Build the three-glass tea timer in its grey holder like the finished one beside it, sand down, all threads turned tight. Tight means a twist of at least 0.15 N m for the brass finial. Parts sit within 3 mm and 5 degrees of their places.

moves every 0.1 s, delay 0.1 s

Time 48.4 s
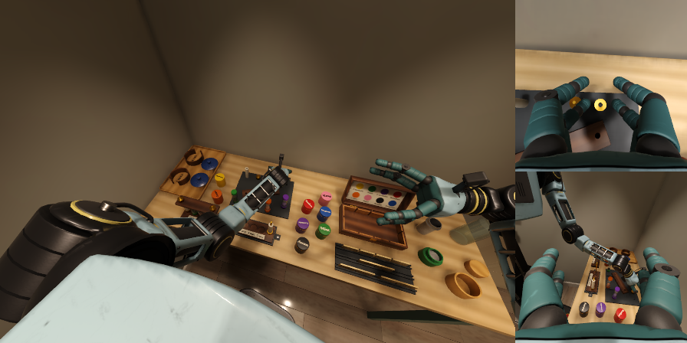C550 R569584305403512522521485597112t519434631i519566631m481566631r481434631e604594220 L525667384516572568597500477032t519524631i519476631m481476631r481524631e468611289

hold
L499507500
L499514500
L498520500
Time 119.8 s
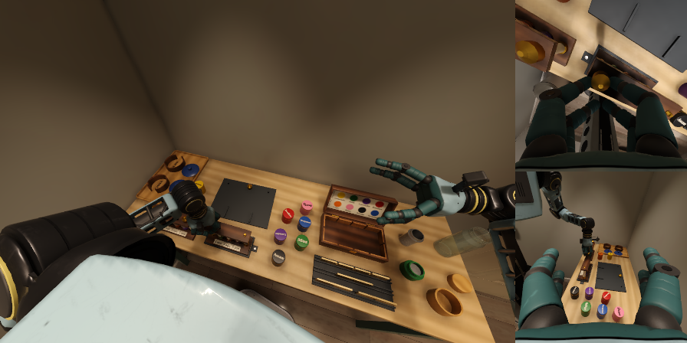C550 R570584305403512522521485597112t519434631i519566631m481566631r481434631e605594220 L454654312501600502598498521019t519517631i519482631m481490628r481510628e396595260

L494501499500532500500t500498500i500504499r500505502
L490501500500552500500t500497499i500506498m500499500r500502500e478469524
L488501502500567500500t500495498i500508497m500502499r500498499e475460532
L488500504500576500500t500495498r500498499e476455538
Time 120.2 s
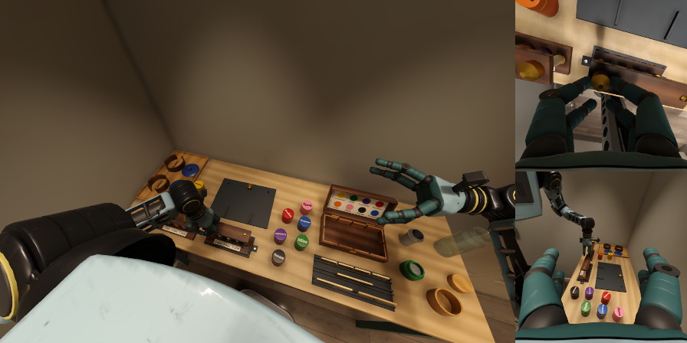C550 R570584305403512522521485597112t519434631i519566631m481566631r481434631e605594221 L452655312502600501599499487020t519517631i519482631m481486630r481514630e393591263

L489500507500580500500t500494498i500508497m500503499r500497499e481455541
L490500508500581500500t500492498i500512496m500506498r500494498e487456542
L493500511500582500500t500491497i500514495m500507497r500492497e493458544
L495500512500582500500m500506498r500494498e498461543
